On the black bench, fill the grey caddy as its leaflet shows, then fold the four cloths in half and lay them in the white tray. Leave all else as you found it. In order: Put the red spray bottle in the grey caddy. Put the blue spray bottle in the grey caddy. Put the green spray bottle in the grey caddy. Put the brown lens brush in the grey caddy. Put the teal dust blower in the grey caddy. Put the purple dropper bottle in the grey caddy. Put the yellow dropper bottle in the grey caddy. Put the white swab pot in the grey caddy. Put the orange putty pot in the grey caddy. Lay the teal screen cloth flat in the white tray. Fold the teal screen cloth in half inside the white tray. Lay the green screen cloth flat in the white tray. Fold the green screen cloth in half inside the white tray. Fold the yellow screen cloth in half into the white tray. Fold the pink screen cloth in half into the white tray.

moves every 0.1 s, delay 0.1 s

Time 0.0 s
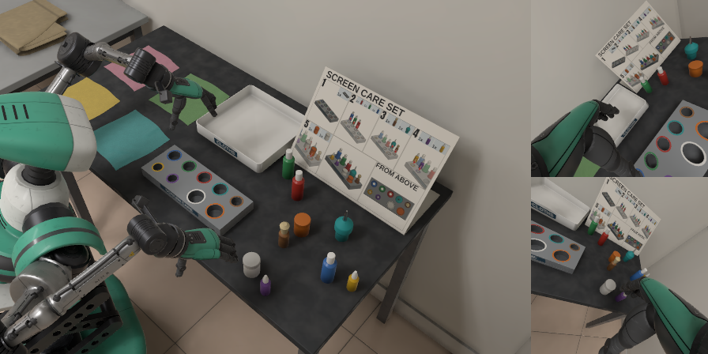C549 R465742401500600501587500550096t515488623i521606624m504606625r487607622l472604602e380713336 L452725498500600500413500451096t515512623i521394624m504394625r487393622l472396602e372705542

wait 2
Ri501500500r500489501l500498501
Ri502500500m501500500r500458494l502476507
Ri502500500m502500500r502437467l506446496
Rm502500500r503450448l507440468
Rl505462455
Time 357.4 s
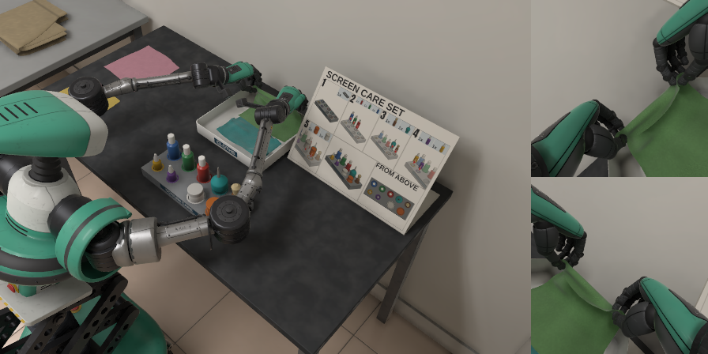C549 R517761552520588544537452579000t515542622i521556625m504556624r487552622l472554609e478743430 L491763578541587526428548450000t516458623i521444625m504445625r487449622l473447609e371738535

hold
hold
R499501499 L499501499499500500500
R499503497499501501500 L498503497498500501500
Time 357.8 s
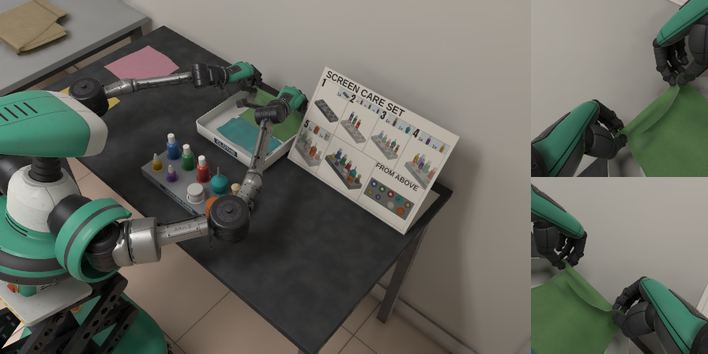C549 R518761552520588544537452579000t515542622i521556625m504556624r487552622l472554609e478743430 L492763578541587526428549450000t516458623i521444625m504445625r487449622l473447609e371738535

R498506495498501502500 L497505495498500502500
R497507494497500503500 L497505494497500503500
R497508494496499503500 L496506494497500503500
R497508494496500503500 L496506493497500503500
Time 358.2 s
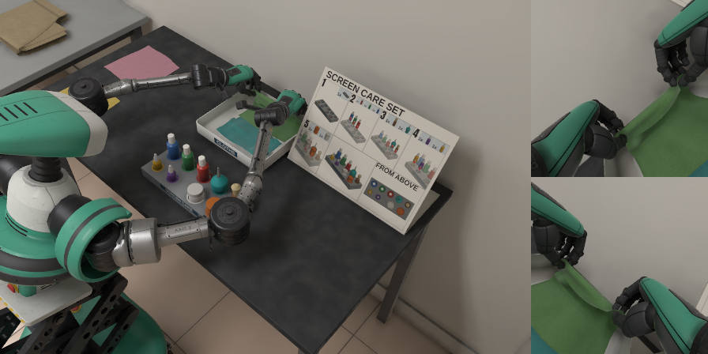C549 R517763550518589541539455580000t515542622i521556625m504556624r487552622l472554609e478743429 L491765576539589523427545449000t516458623i521444625m504445625r487449622l473447609e370738535

R497508494496500503500 L496507494496500503500
R496508494497500503500 L497506493496500503500
R497508494497500503500 L497506493496500503500e500498500
R497508493496500503500 L497506493496500503500t500493498e501497500
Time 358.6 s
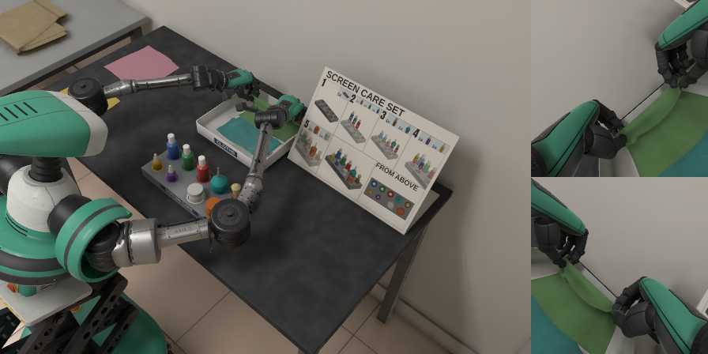C549 R515767547514592536541461583000t515542622i521556625m504556624r487552622l472554609e479744428 L489768573535592519425539447000t516458623i520444625m504445625r487449622l473447609e370739536

R497507494496500504500 L497506495496500504500
R496507494496500504500 L497506495496500504500
R497507495497500503500 L498506495497500503500m500502499
R498507497497500502500 L498506497498500502500
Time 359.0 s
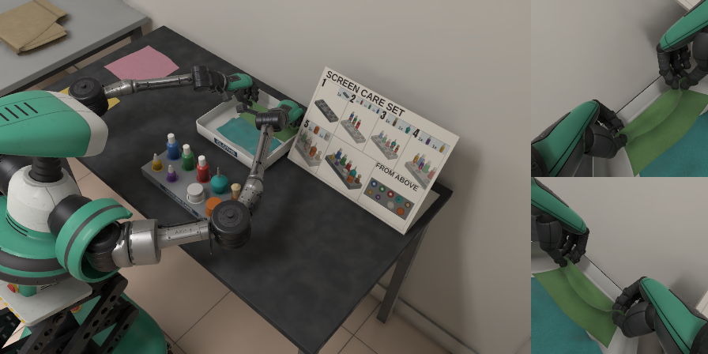C549 R514771544509595531543469585000t515542622i521556625m504556624r487552622l472554609e479744427 L488772570529595513423531444000t516458623i520444625m504445625r487449622l473447609e371738535

R499507499497500502500 L499506499498500502500
R500507500 L500506500498500502500
R501506500499500501500 L500506500
R501504500499500501500 L500504499499500501500
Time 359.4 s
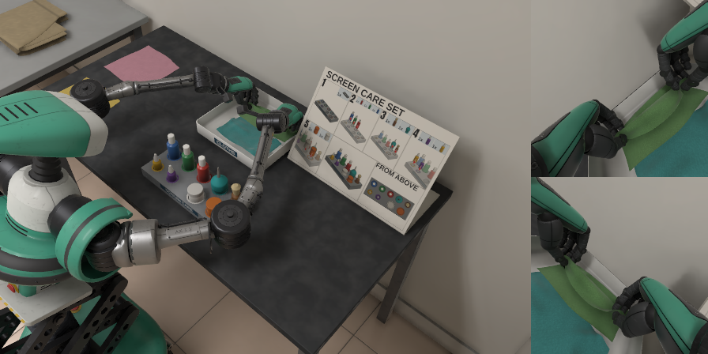C549 R513774544507596528543472586000t515542622i521556625m504556624r487552622l472554609e479745428 L487774570527596510423528443000t516458623i520444625m504445625r487449622l473447609e372739535

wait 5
R499499500
hold
hold
hold
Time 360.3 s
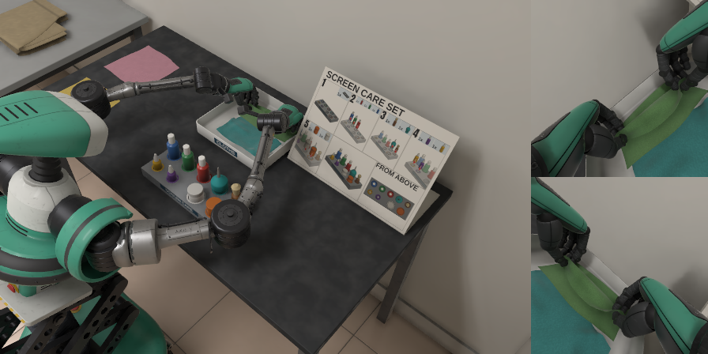C549 R513775544506596527544473586000t515542622i521556625m504556624r487552622l472554609e479745428 L487776570526596509422527443000t516458623i520444625m504445625r487449622l473447609e372740534

R498499498t501504499i500496499 L498499499t500495498i500506498
R497498497t500499501i500500499m500501501r500504500l500504500e500496494 L497498497t500500499i500502499m500499500r500496500l499497500
R497498496t500492502i500505500m500505501r500508500l500508500 L497497497t499508501i500496500m500494500r500492500l499492500
R498497497t499491502r500508500 L498498497i500497500m500496500r500492500
R497499498t500488501i500509501m500508500r500509500l500509500 L498499498t500512502i500491501m500492501r500489500l500491500
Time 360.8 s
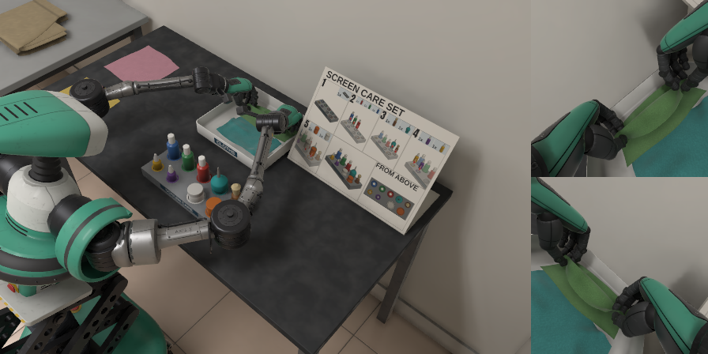C549 R513774543506596527544473586002t515540623i521557624m504557625r487556622l472558609e479744427 L487775569526596509422527443002t515460623i521443625m504443625r487445622l472443609e371739535

R498499498t500495501i500503501m500502500r500504500l500504500 L498499498t500505501i500497501m500497501r500495500l501495500
R498498498t500493500i500506500m500506500r500507500l500507500 L498498498t500508500i500493500m500493500r500492500l501492500
R498498497t500498500i500502500m500502500r500503500l500503500 L498498497t500502500i500499500m500499500r500499500l500498500
R498498498t500494500i500506500m500507500r500507500l500507500 L498498497t500506500i500494500m500494500r500494500l500494500
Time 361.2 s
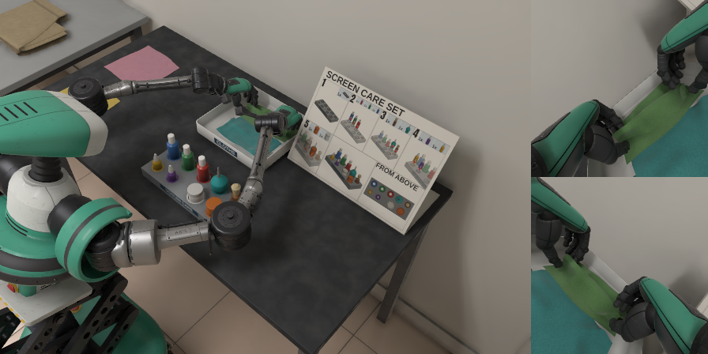C549 R512774542506596527544473586019t515530625i521564625m504564625r487564622l472566609e479744426 L486775568526596509422527443019t515470625i521436626m504436625r487436622l473434609e370739536

R498499498 Lt500505500i500495500m500495500r500495500l500495500
Rt500496500
L499499499
R499497499 L499497498
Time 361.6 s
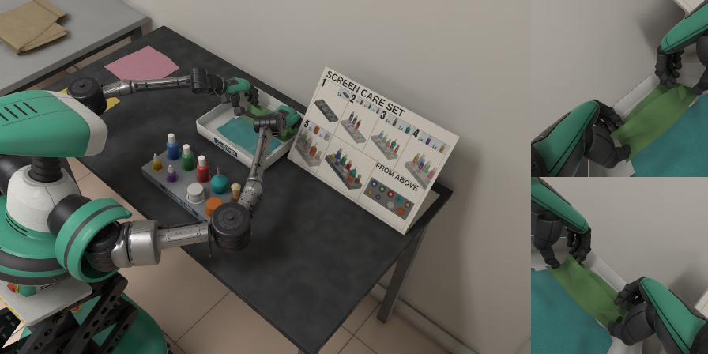C549 R511774541506596527544473586031t515524624i521570625m504570625r487571622l472573609e479744425 L485774567526596509422527443031t515476624i521430626m504430625r487429622l473428609e369739537

R499495499t500499500i500501500 L499495499t500501500l500499500
R498492498 L498493498
R498491498 L497491498i500499500m500499500
R497490497 L497489497
